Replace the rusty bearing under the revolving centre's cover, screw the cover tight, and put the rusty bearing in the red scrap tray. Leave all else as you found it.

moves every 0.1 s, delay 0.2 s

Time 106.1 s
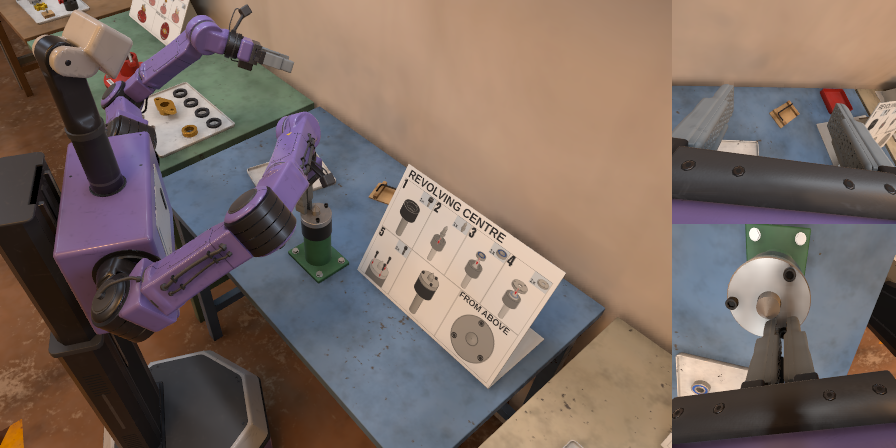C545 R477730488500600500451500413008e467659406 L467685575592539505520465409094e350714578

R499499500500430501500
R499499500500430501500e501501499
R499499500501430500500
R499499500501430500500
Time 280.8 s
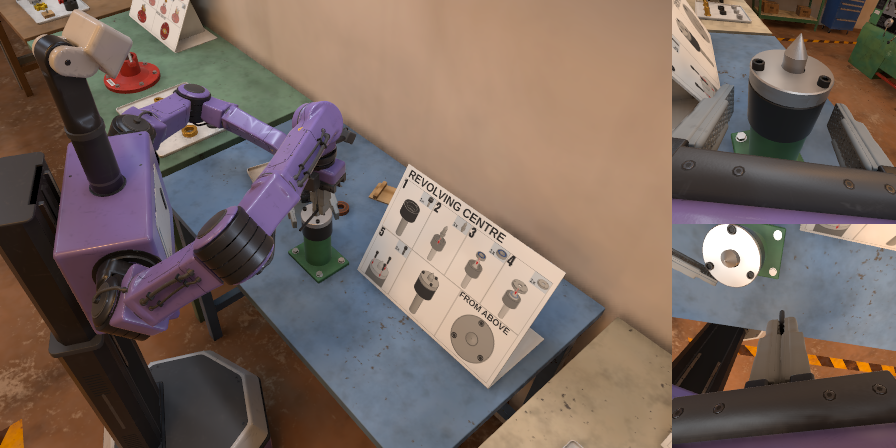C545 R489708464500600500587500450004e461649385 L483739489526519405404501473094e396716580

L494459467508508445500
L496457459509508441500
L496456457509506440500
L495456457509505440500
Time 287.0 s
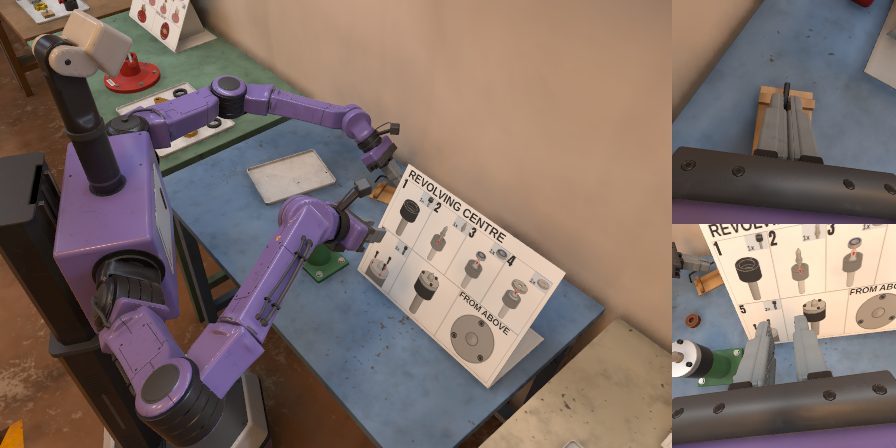C545 R516698439557564551566500425022e446673337 L543759543562570465451500413005e426703565

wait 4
L500500499
hold
hold
hold
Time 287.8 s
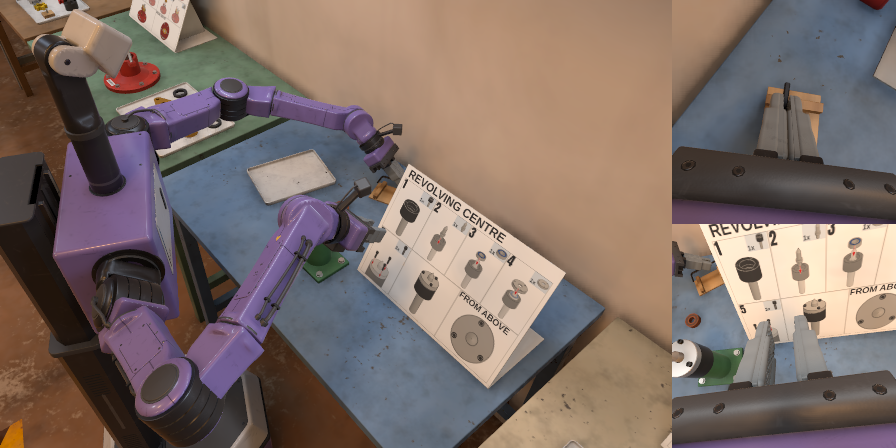C545 R516698439557564551566500425022e446673337 L544760543562570466452500412005e427704564

R500500500500500500540 L500506500
R500500500500500500540 L500512499
R500500500500500500540 L500516499
R500500500500500500532 L501516500
L501513500
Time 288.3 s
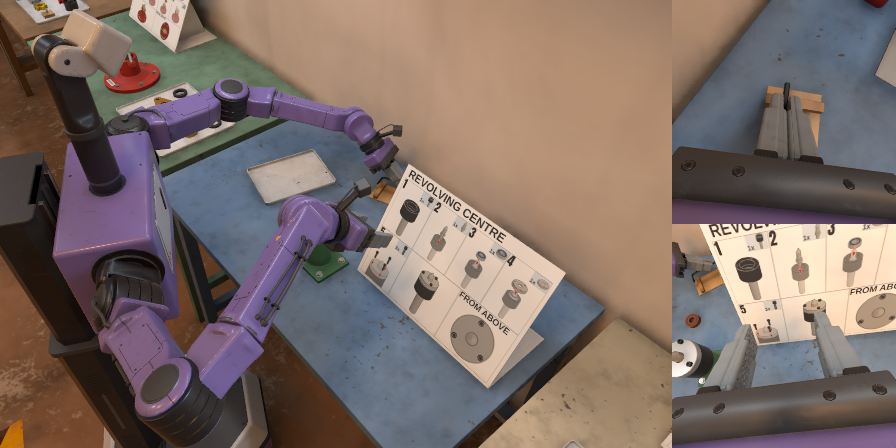C545 R516698439557564551566500425062e446673337 L544761543562570466452500412005e428705564

L500511500
L500506500501499500500
hold
L500500500
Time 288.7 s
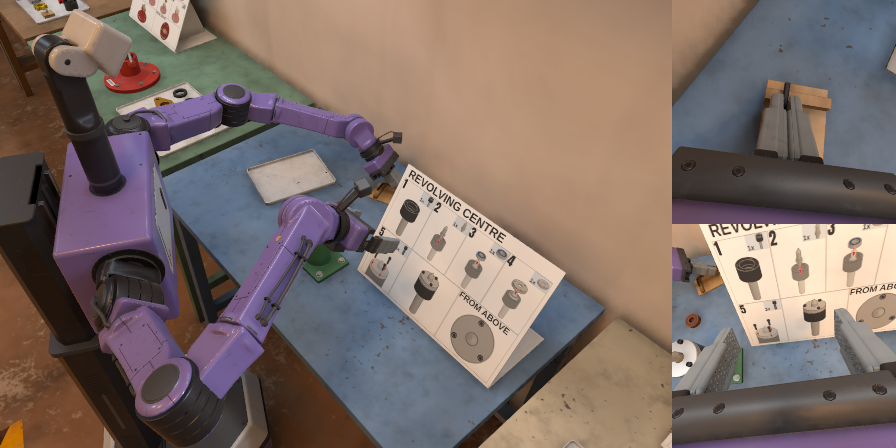C545 R516698439557564551566500425094e446673337 L544766543562570466452500412005e428707562

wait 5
L499499501
hold
hold
L500500500
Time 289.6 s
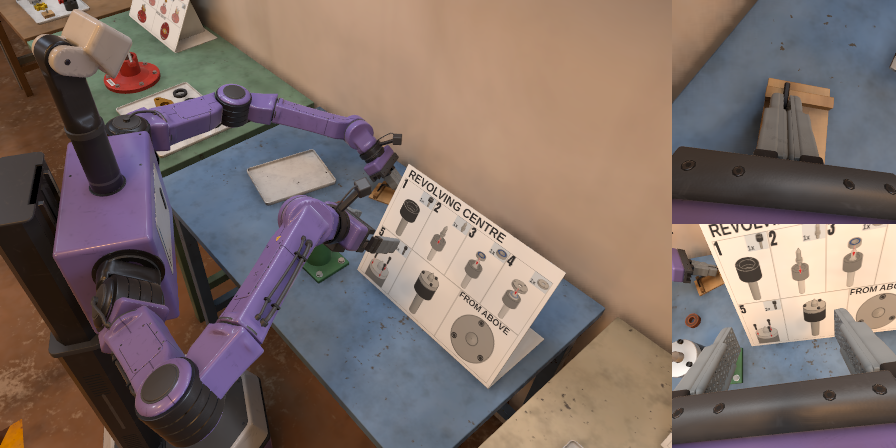C545 R516698439557564551566500425094e446673337 L544767543562571467453500412005e428707562

hold
L500500500500500500540
L500500500500500500540
L500500500500500500540
L500500500500500500523
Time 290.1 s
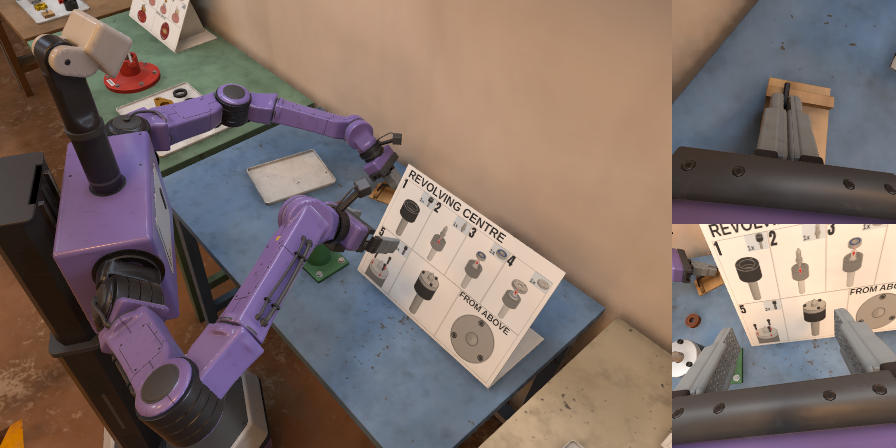C545 R516698439557564551566500425094e446673337 L544767543562571467453500412016e428707562

hold
hold
L500498500
L500490500
L499480500
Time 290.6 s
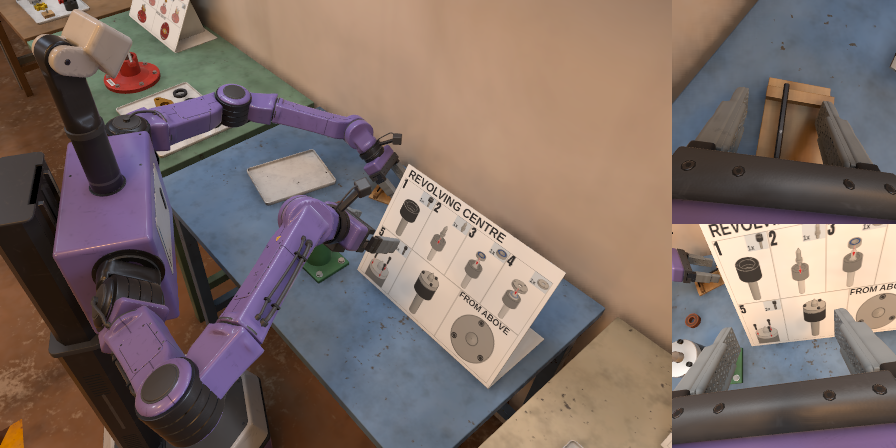C545 R516698439557564551566500425094e446673337 L544767543562571467453500412068e428707562

L496469499e493480509
L489464497499501500500e487476514
L475463494499504499500
L460468491498507499500
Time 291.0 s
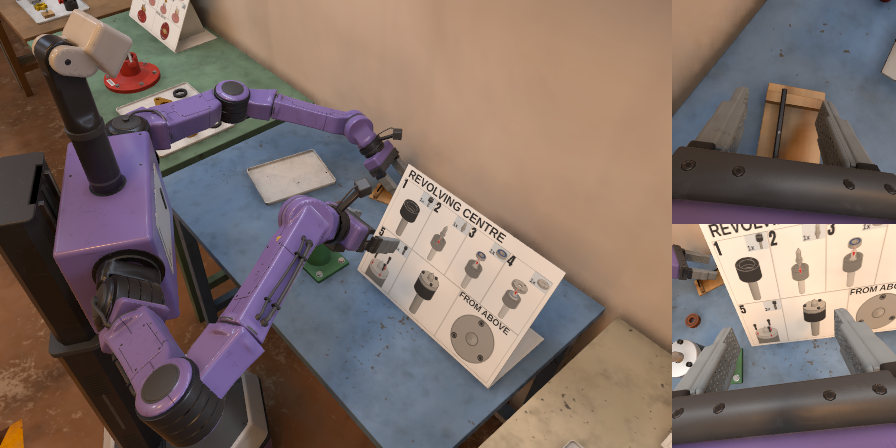C545 R516698439557564551566500425094e446673337 L544762543562571467453500412068e427704564

L448476489498509498500
L442485487498509498500
L439496486498509498500
L439504485498509498500
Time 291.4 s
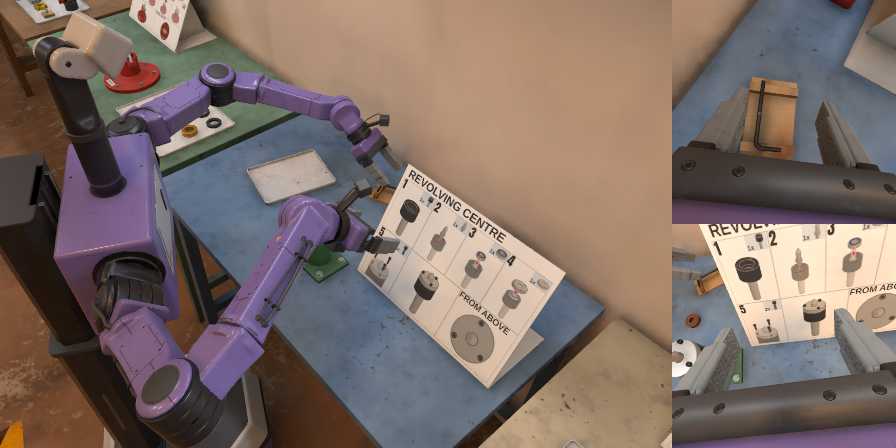C545 R516698439557564551567500425094e446673337 L532750541562569462448500415068e417697573

L441510486498509498500
L445512487498508498500
L452513489498507499500
L461511491498506499500
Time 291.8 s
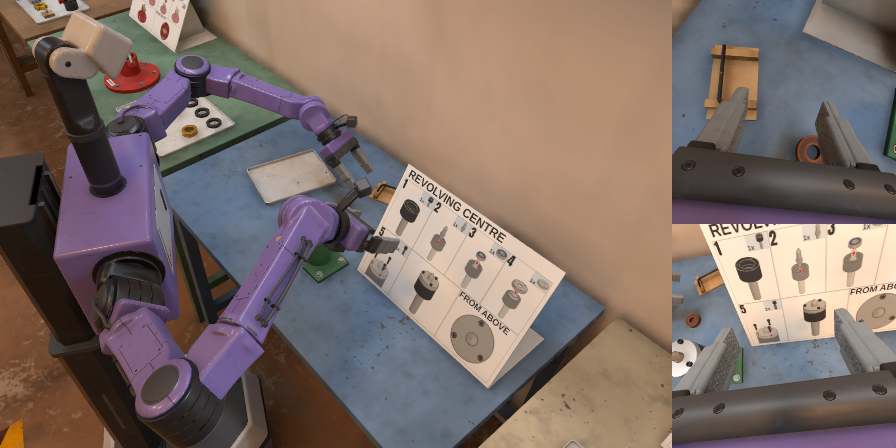C545 R516698439557564551567500425094e446673337 L511750536560566455440500420068e399697581

L475507494
hold
L497501498500501500500
hold
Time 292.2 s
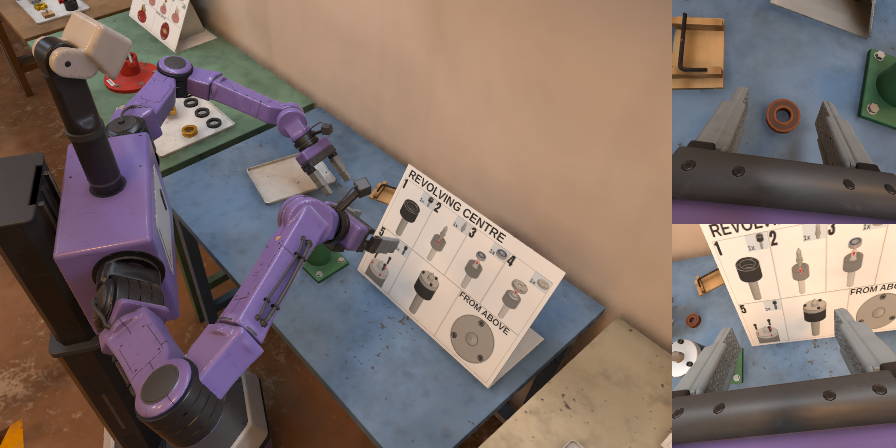C545 R516698439557564551567500425094e446673337 L497753533558564450435500424068e387699584

L500500500
L501502499
L505511495
L511522490
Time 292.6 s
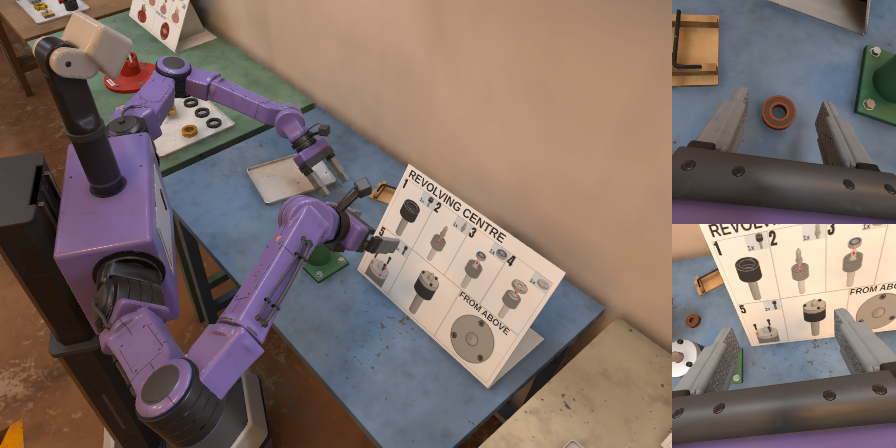C545 R516698439557564551566500425094e446673337 L496754532557564449434500425068e387699584

L513529488
L511529490
L506525494
L502521497
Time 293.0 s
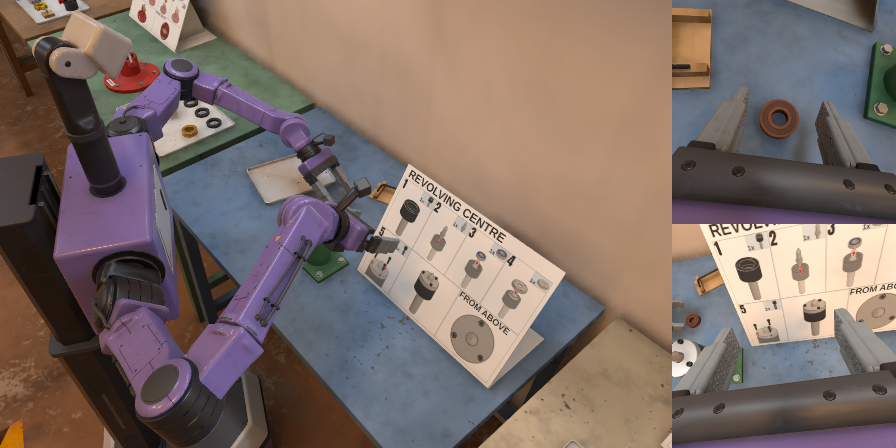C545 R516698439557564551566500425094e446673337 L500761529557564449434500425068e391700583

L500513499
hold
hold
hold
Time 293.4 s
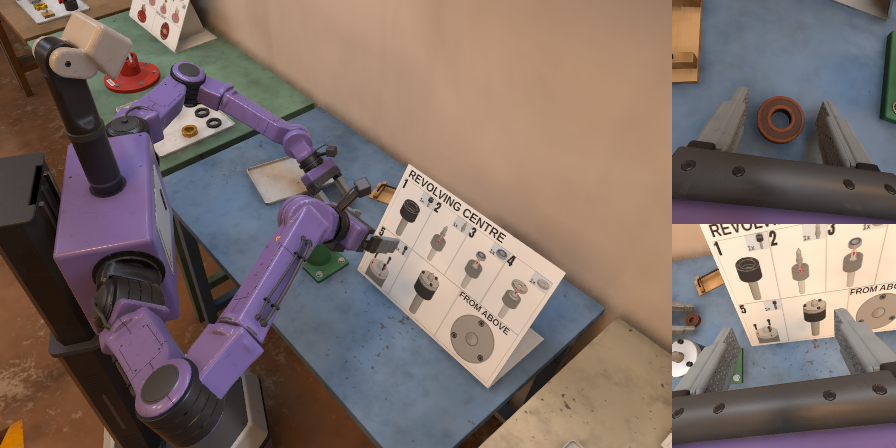C545 R516698439557564551566500425094e446673337 L501767528557564449434500425068e395703582

L500500500500500500468
hold
hold
hold
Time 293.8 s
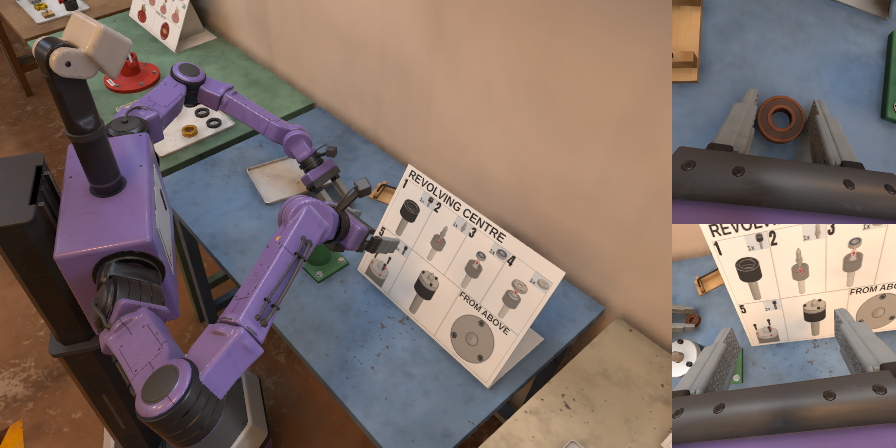C545 R516698439557564551566500425094e446673337 L501768528557564449434500425046e395703582

L500499500
L500496500
L500491500
L500484500
L500479500
L503475500
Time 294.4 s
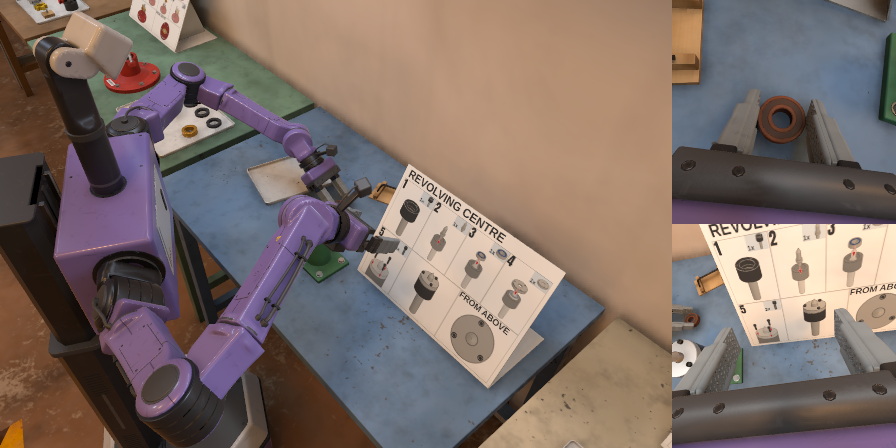C545 R516698439557564551566500425094e446673337 L501766528557564449434500425046e395702582

L507473499500501500500
L516475500
L525479500
L535486500500501500500
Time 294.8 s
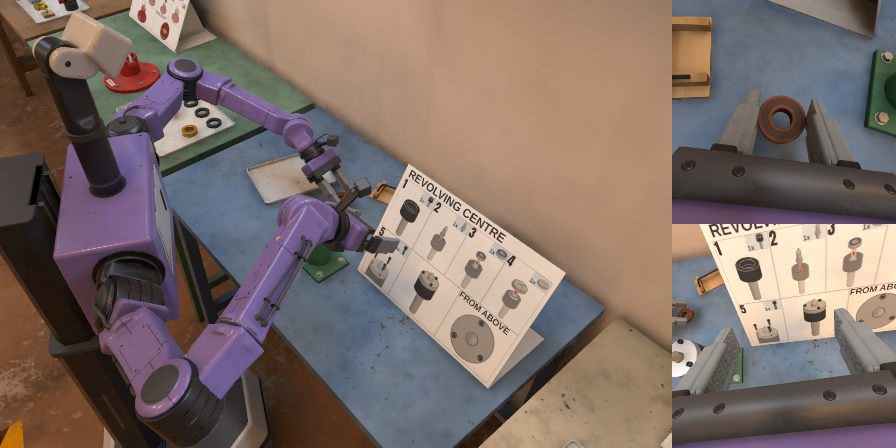C545 R516698439557564551566500425094e446673337 L502758528557564449434500425046e394700583

L543490500
L548494500500501499500
L552495500500501499500
L555496500
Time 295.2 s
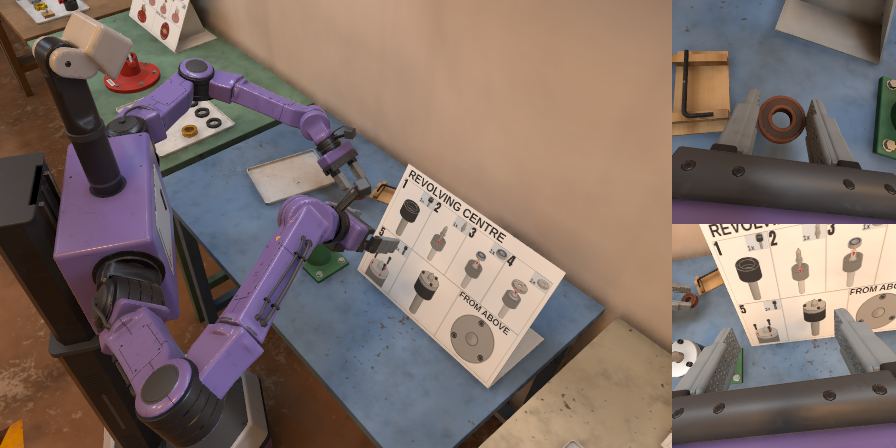C545 R516698439557564551566500425094e446673337 L514753528556565448433500426046e403699580

L556495500
L552495500500500499500
L545496501
L529498501
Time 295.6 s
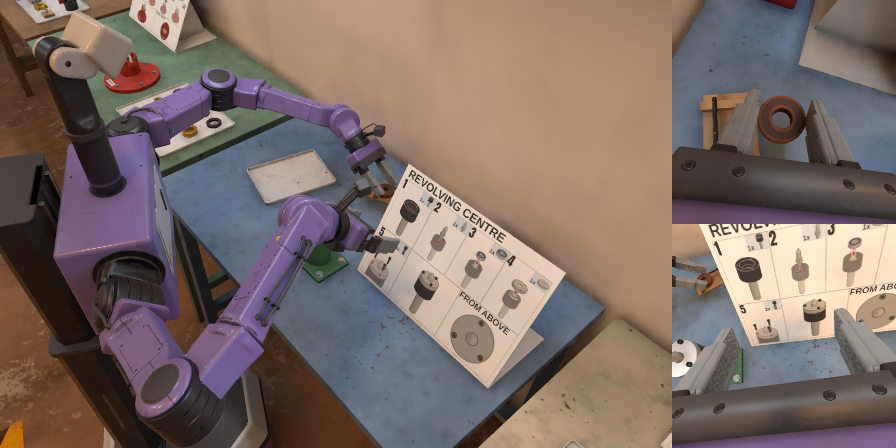C545 R516698439557564551566500425094e446673337 L533751528555564447431499427046e419701571

L514498501501500499500
hold
hold
hold
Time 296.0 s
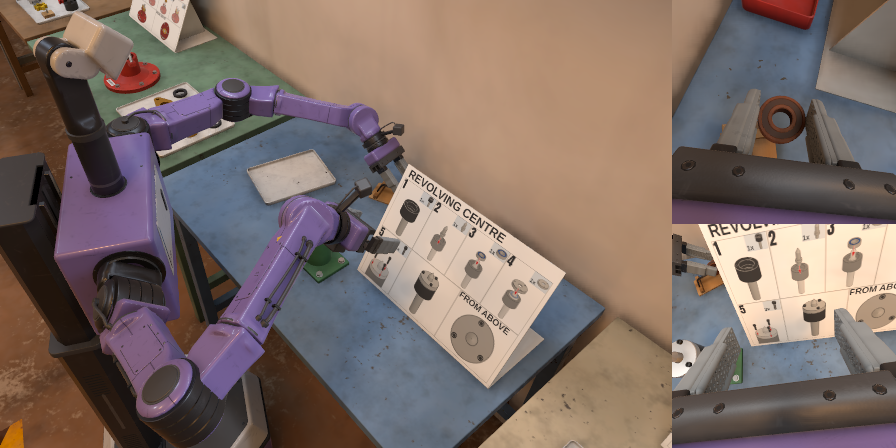C545 R516698439557564551566500425094e446673337 L543750528556564447431500427046e429703562

hold
L500500501
R499500499 L499500501 B500500498
R499499498 L499500502 B500500497
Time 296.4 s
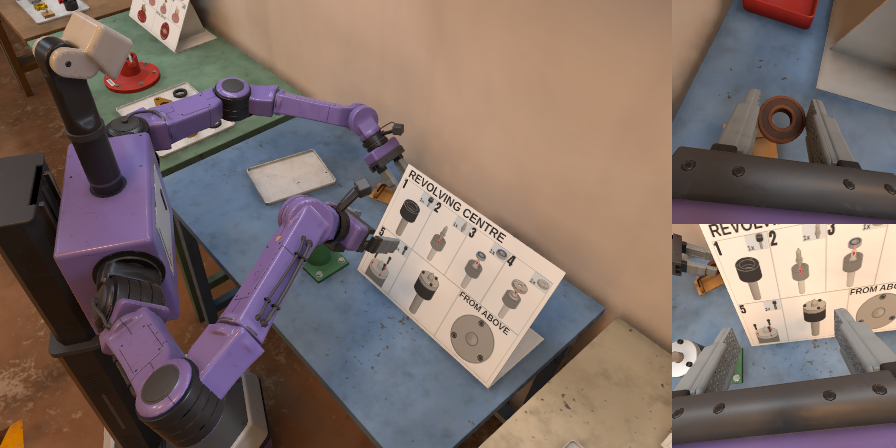C545 R516698439557564551566500425094e446673337 L543750528556564447431501428046e429703562

R499499497 L498500502 B500500495
R500500496 L498500503500499500500 B500500494
R500500496500501500500 L498499504 B500500493
R499500496 L497499506 B500500492
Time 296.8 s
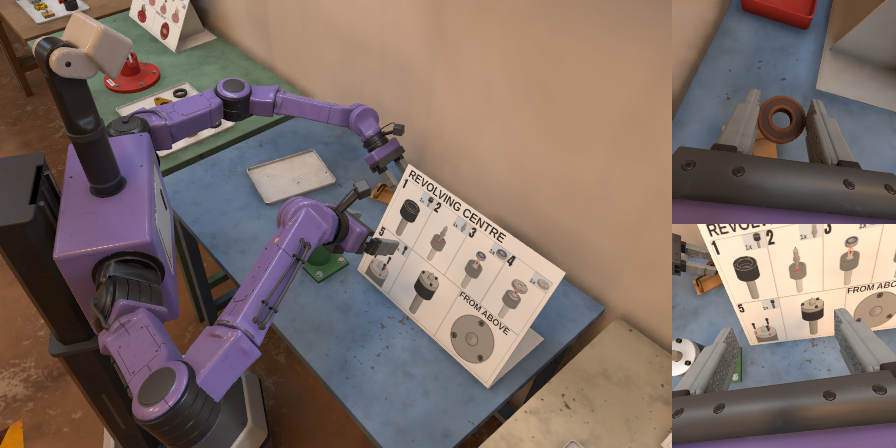C545 R516698437558564550566500425094e445674336 L543750528555564447430501428046e430703562

R499500497 L496499508500499500500 B500500491
R499500497500501500500 L495500510500498500500 B500500489
R500500497 L494500511 B500500488
R500500496 L494500513500498501500 B500500487
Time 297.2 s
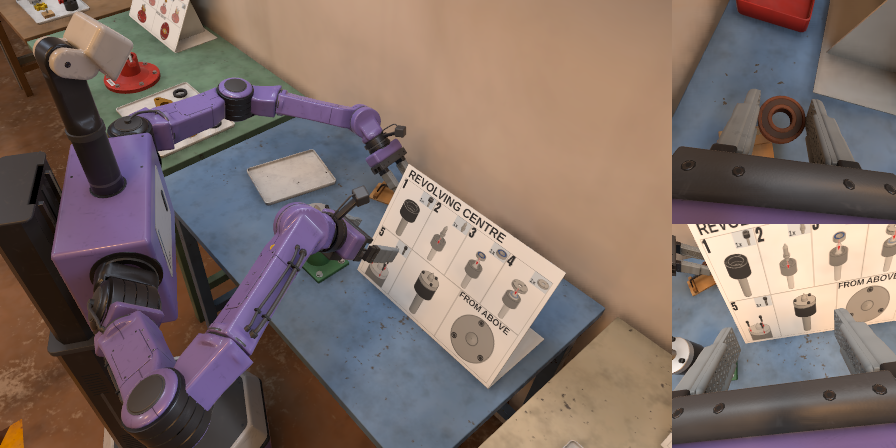C545 R516698432559564549563500423094e442674334 L544750526555564446430501429046e431703562

R499500497 L493499515500498501500 B500500486
R499500497500501500500 L492499516500497500500 B500500485
R499500497 L491499518500497500500 B500500484
R499500497 L491499518500497500500 B500500483
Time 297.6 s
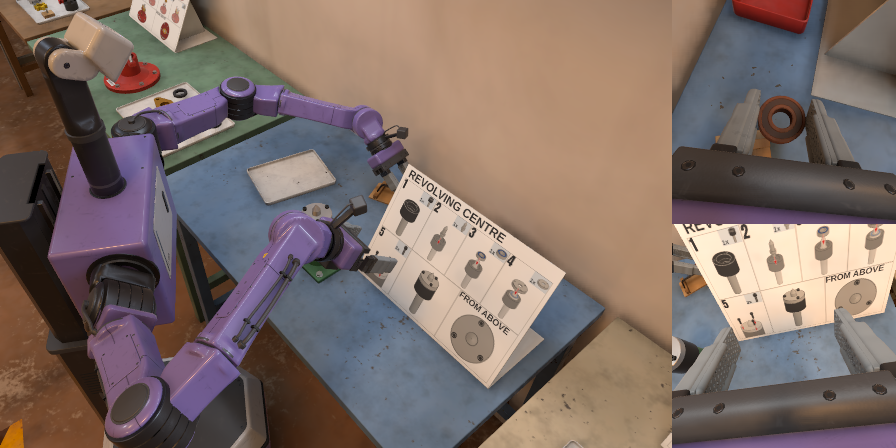C545 R515698426561564546560500420094e438675331 L545751524554565446429500429046e432702563

R499499497 L491499520500497500500 B500500482
R499499497 L490500521500496500500 B500500481
R500500497500501500500 L489500523500496500500 B500500480
R499500497 L488499524500496500500 B500500479
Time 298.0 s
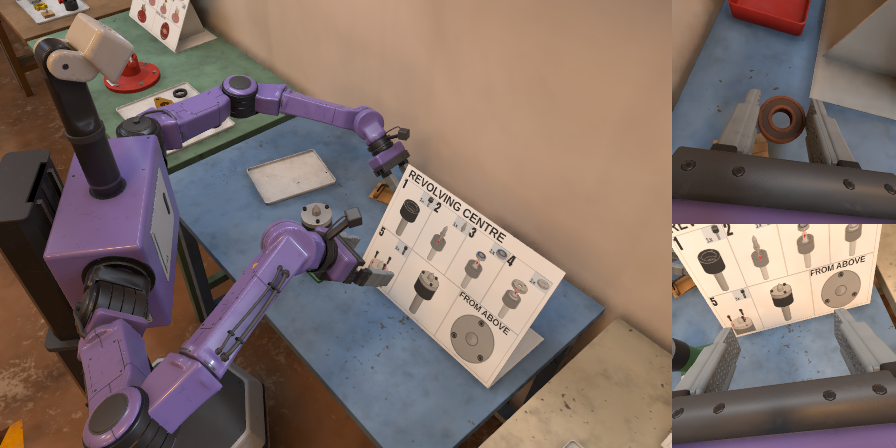C545 R513698419564564543555500417094e432676328 L545750523554565446429500430046e434702564

L488499525500496500500 B500500478
R499499498 L488499527500496500500 B500500478
R499500498 L487500528500495500500 B500500477
R499500498 L486500529500495500500 B500500477
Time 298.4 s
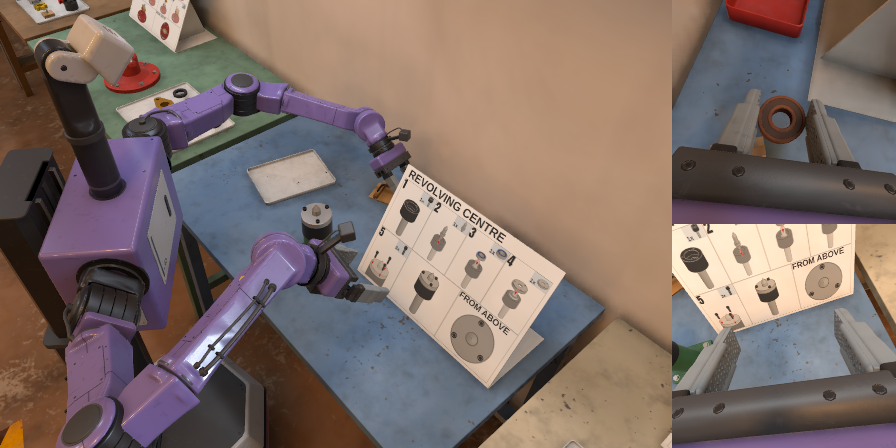C545 R511698410566564538550500413094e424676324 L546750521553565445428500430046e435701566

R499500498500501500500 L486500529500495500500 B500500475
R499500498 L486500530499495500500 B500500475
R499500497 L486500531499495500500 B500500474
L485500533500495500500 B500500474
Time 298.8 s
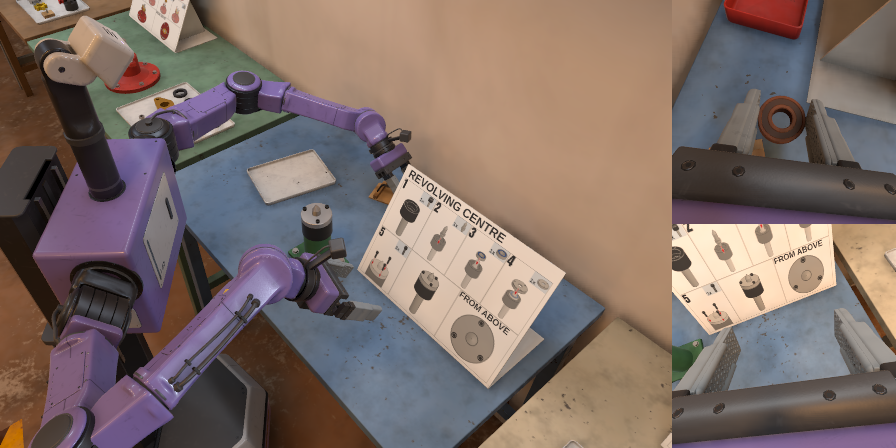C545 R508698400569564533544500410094e416677321 L546750521553564445428501431046e436701568

L484499533500495500500 B500500474
L484499534500494500500 B500500474
R499500499 L484500535500494501500 B500500473
L484500535500494501500 B500500472
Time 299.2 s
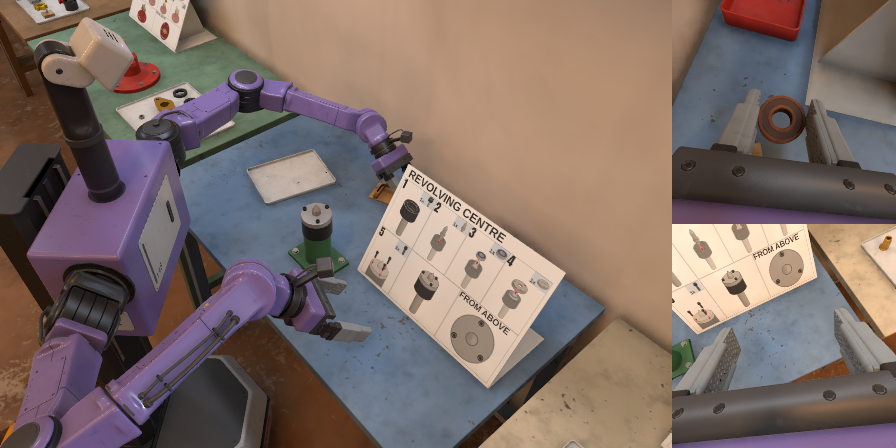C545 R504698390571564528537500407094e406677318 L547750520553564444427500431046e437701569

R499500498 L484500534500495500500 B500500472
L484499535500494500500 B500500473
L484499536500494500500 B500500472
L484499537500494500500 B500500472
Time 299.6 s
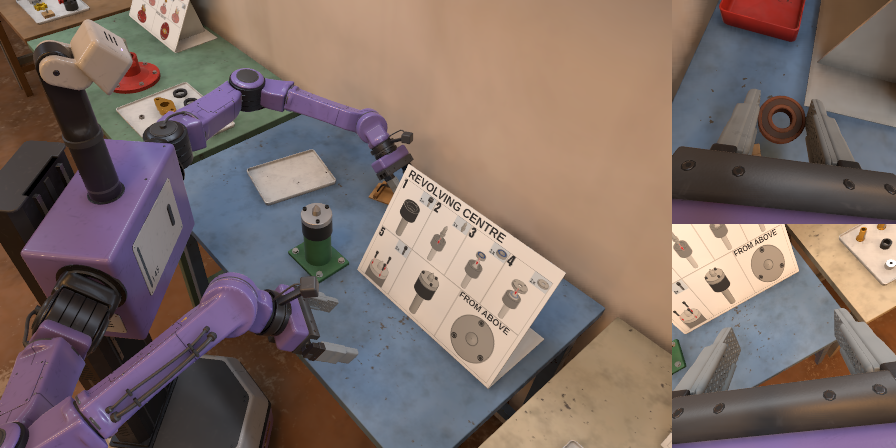C545 R499698380573564523530500404094e396677316 L547750519552564444427500432046e438700569

L484500536500494500500 B500500472
L483500536500494500500 B500500473
L483500537500494500500 B500500473
L483500537500494500500 B500500473
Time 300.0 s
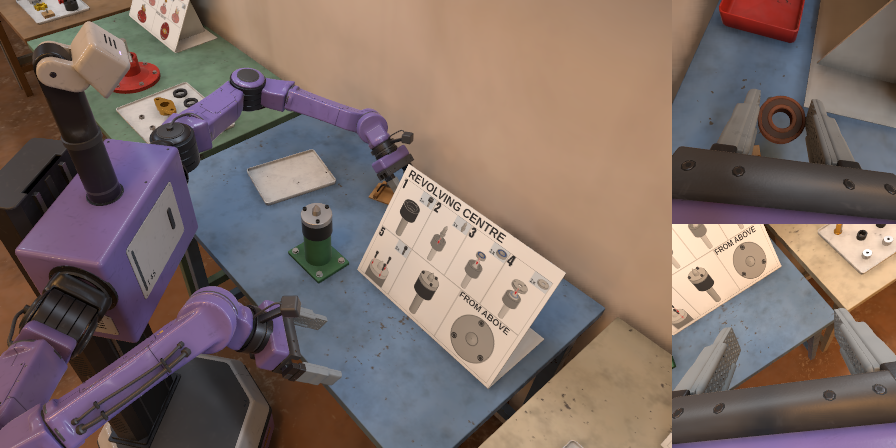C545 R494698371575564517522500402094e385678315 L547750519553564444427500432046e438700570

R500499501 L484500536500494500500 B500500473
L484500535500494500500 B500500473
L484500535500494500500 B500500474
L484499535500494500500 B500500474
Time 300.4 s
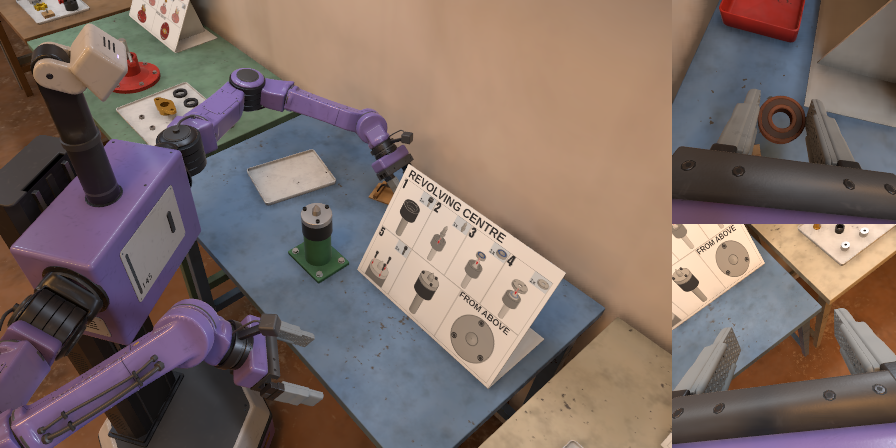C545 R488698363576564511515500401094e376678315 L547750519553564444427500432046e438700569

R500500501 L484499535500494500500 B500500475
R501500501 L485499534500494501500 B500500475
R501500501 L485500534500495501500e478498507 B500500476
R501500501 L485500533500495500500e477496508 B500500477
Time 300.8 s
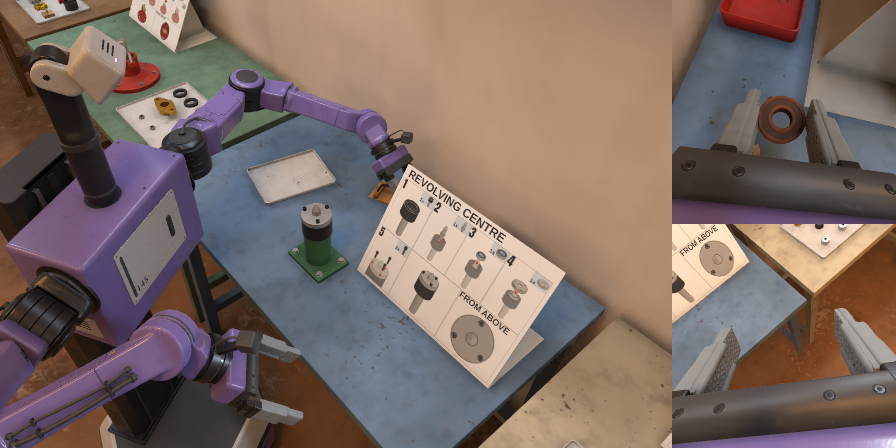C545 R481698355576564506508500400094e366677315 L547750519553564445427501431046e437700569

R501500501 L486500533500495500500 B500500478
R501500502 L486500532500494500500 B500500479
R501500502500499500500 L486499530500495500500 B500500479
L487499529500495500500 B500500480
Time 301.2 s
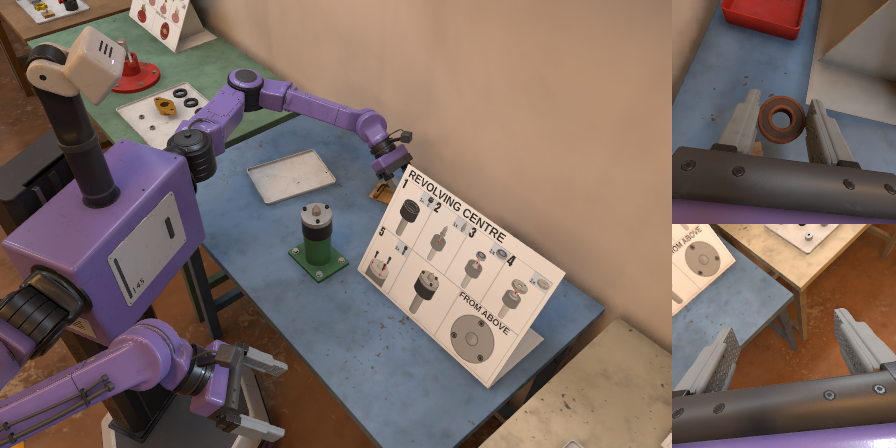C545 R476698349577564501501500400094e358676316 L546751520553564445427500431046e437699567

R501500501 L487499527500496500500 B500500480
R501499501 L488500526500495500500 B500500481
R502499501 L488500525500496500500 B500500483
R502500502 L488500525500496500500 B500500484
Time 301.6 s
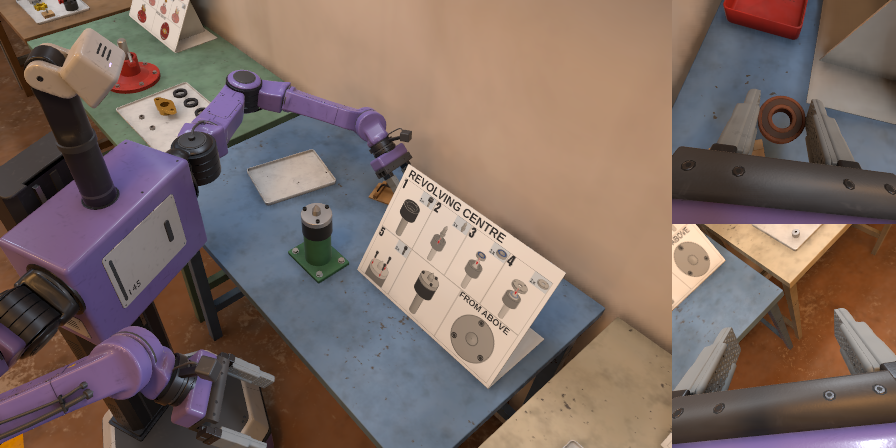C545 R471698344577564498497500400094e351676317 L546750521553564445428500431046e436699566

R503500502500499500500 L489500525500496500500 B500500485
R502500502 L490500522500496500500 B500500486
R502500501 L490500521500496500500 B500500487
R502500502 L491499519500497500500 B500500488
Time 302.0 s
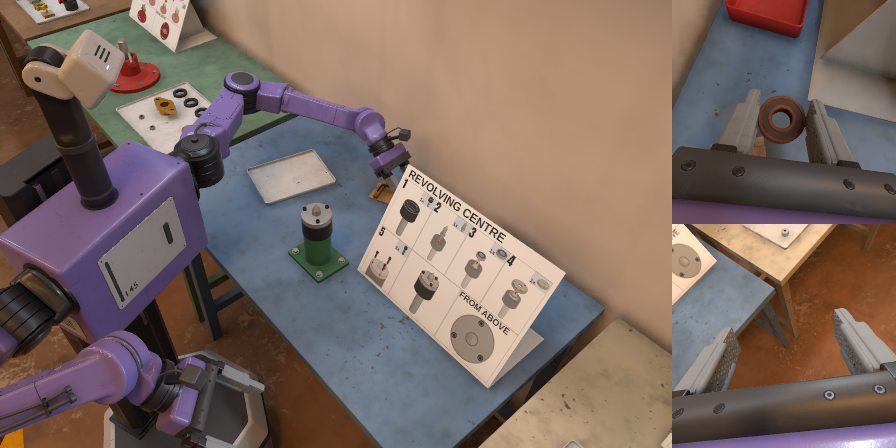C545 R467698340576564495493500400094e346675318 L546750522553564445428500430046e435699565

R502500502 L492500518500497500500 B500500489
R502500502500499500500 L493500517500497500500 B500500491
R502500502 L493500515 B500500492
R502500502 L493499514500498500500 B500500493
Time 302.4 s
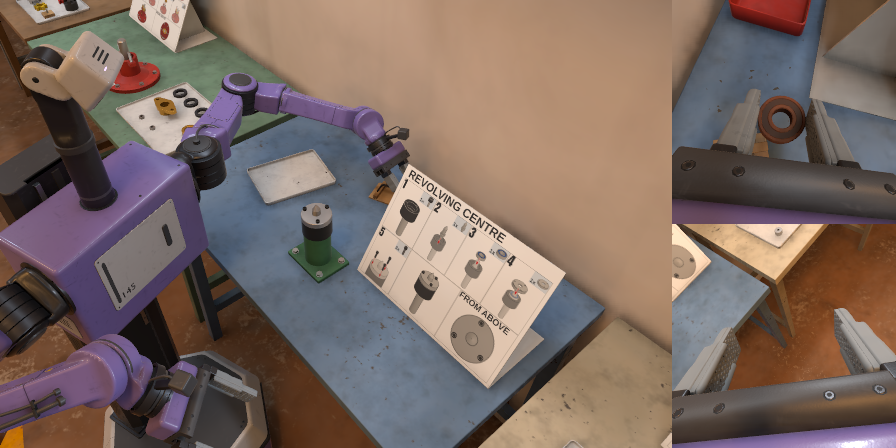C545 R464698338576564493490500400094e343675319 L545750523554564446429500430046e434700564

R502500502 L494499511500498500500 B500500494
R503500502500499500500 L495499510500498500500e494497501 B500500495
R503500502 L496499508e494495501
R503500502 L497500507500499500500e497497500 B500500498
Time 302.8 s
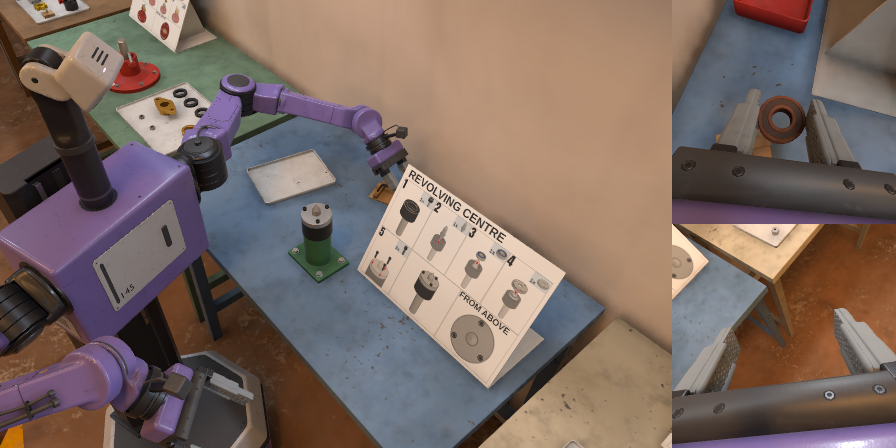C545 R463698337576564492489500401094e341674320 L544750525554564446430500429046e432700563

R503500502 L497500506500499500500
R502499502 L498499505
R502500502500499500500 L498500504500499500500
hold
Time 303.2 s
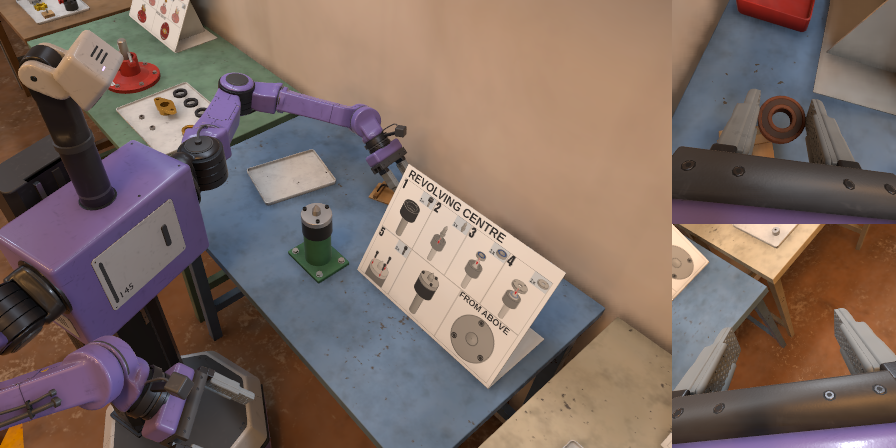C545 R463698338576564492489500401094e341673320 L544750526555564447430500429046e432699563

hold
hold
L513500494
L527501489
L540502483
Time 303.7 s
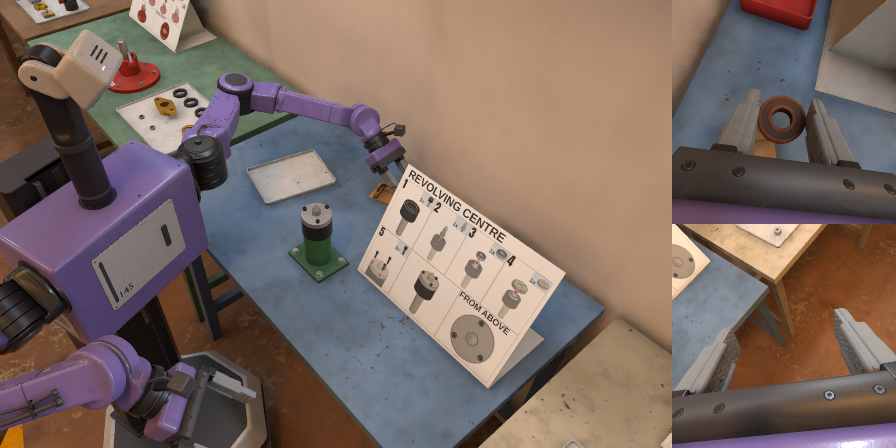C545 R464698338576564493490500400094e341672320 L543750527555564447431500428046e431699563

L545503480500499500500
L545503477
L544502474
L541503471
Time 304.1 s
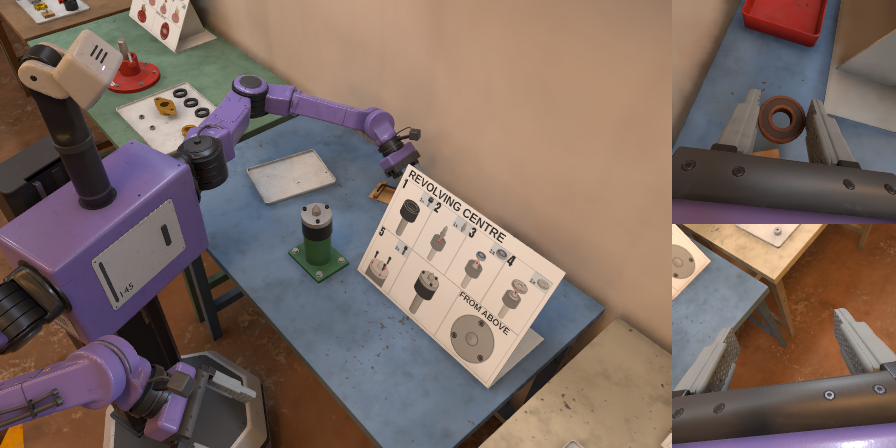C545 R464698338576564493490500400094e341672320 L555751523555564447430500428046e442700561

L540503468
L538504466
L536503464
L534503463
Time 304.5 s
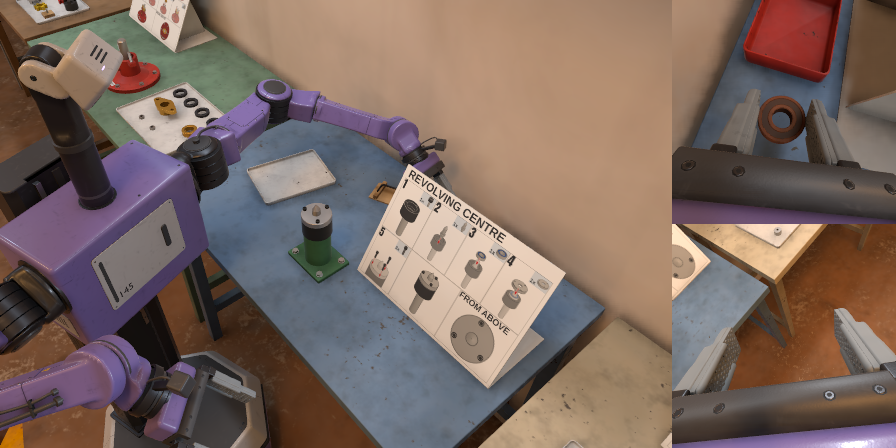C545 R464698338576564493490500400094e341672320 L569752513555564447431500428046e458700554

L533503462
L532504462
L531504464
L527504468
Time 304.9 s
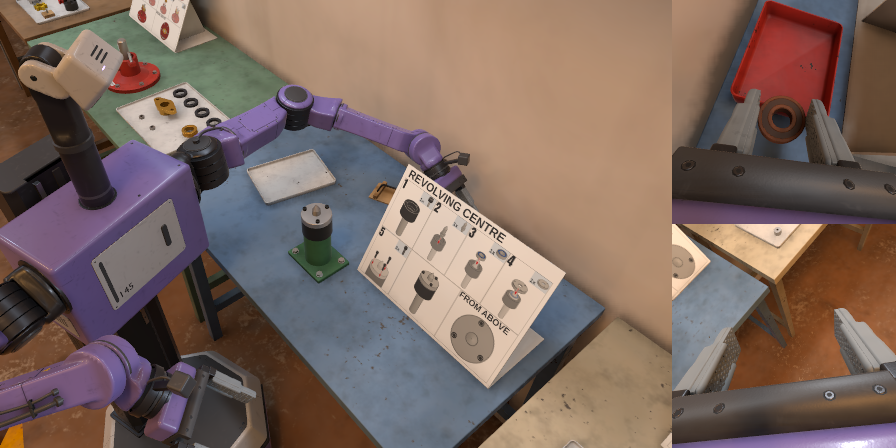C545 R464698338576564493490500400094e341672320 L582754500555564447431500428046e471699545

Re500500500 L523503474e521505473
L514502484
hold
hold
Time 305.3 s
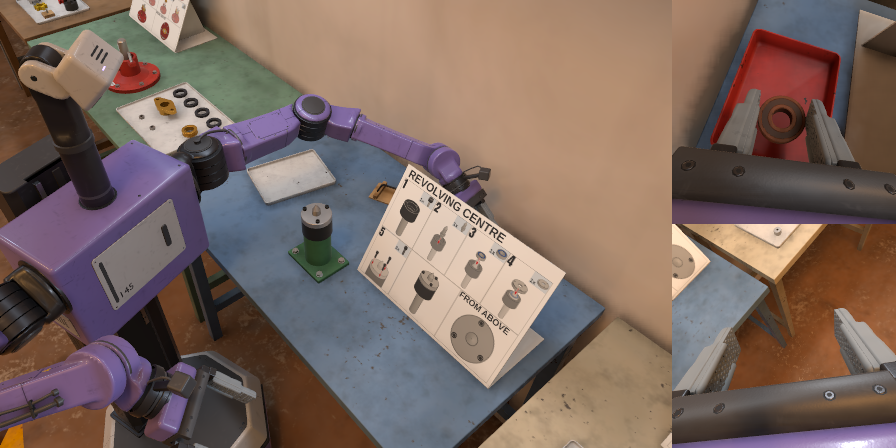C545 R464698338576564493490500400094e341672320 L592755489555564447431500428046e482699534

hold
hold
L500509500
L500518500
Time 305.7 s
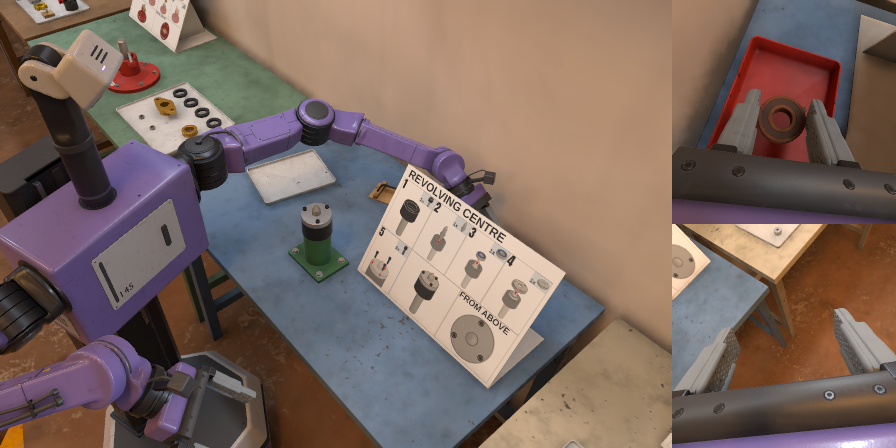C545 R464698338576564493490500400094e341672320 L593756487555564447431500428046e483700532

L499525500
L500523500
L499520500
L500515500
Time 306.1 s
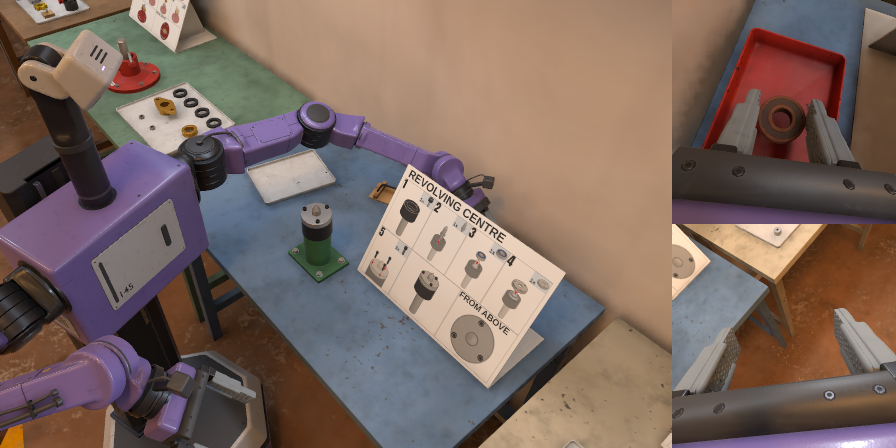C545 R464698338576564493490500400094e341672320 L593760487555564447431500428046e484701531

L499509500
hold
hold
hold
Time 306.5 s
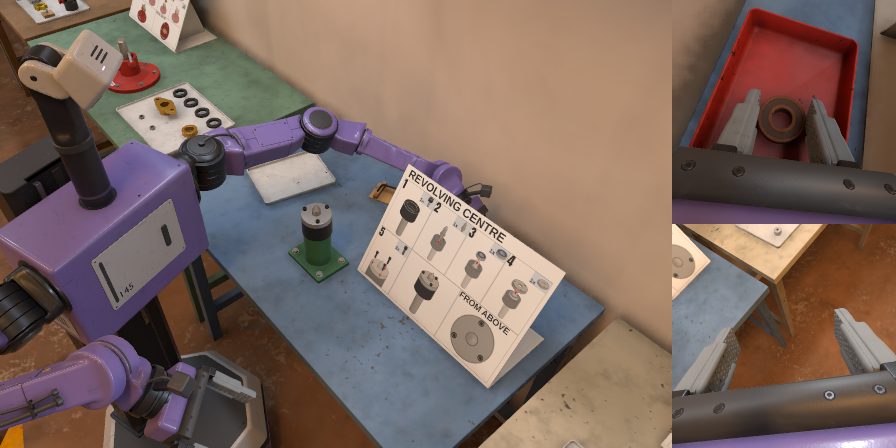C545 R464698338576564493490500400094e341672320 L593766487555564447431500428046e485704529

L500500500500500500518
hold
hold
hold
